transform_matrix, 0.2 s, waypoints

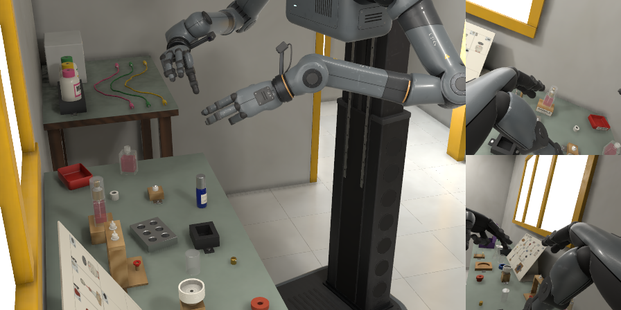R 484 -56 331, 13 72 -69, 67 44 59, 96, tips 17 -13 122, 29 106 123, 6 107 125, -13 41 67. L 472 133 316, 22 -79 -58, -96 -27 0, 96, tips 17 13 122, 29 -106 123, 6 -107 125, -13 -40 67. Base. Camera 1181 1386 884, -45 -78 -43, -86 51 -1
right matrix: -0.729 0.672 0.134 0.484 0.540 0.443 0.716 -0.056 0.421 0.594 -0.685 0.331; gripper: 0.096; thumb: 0.017 -0.013 0.122; index: 0.029 0.106 0.123; middle: 0.006 0.107 0.125; ring: -0.013 0.041 0.067
left matrix: 0.152 -0.964 0.217 0.472 -0.558 -0.265 -0.786 0.133 0.816 -0.001 -0.578 0.316; gripper: 0.096; thumb: 0.017 0.013 0.122; index: 0.029 -0.106 0.123; middle: 0.006 -0.107 0.125; ring: -0.013 -0.040 0.067
base: 0.000 0.000 0.000

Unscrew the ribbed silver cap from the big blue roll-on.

right matrix: -0.729 0.672 0.134 0.484 0.540 0.443 0.716 -0.056 0.422 0.594 -0.685 0.330; index: 0.029 0.106 0.124
left matrix: 0.153 -0.964 0.217 0.472 -0.558 -0.265 -0.786 0.133 0.816 -0.001 -0.579 0.315; ring: -0.013 -0.040 0.066
base: 0.000 0.000 -0.001
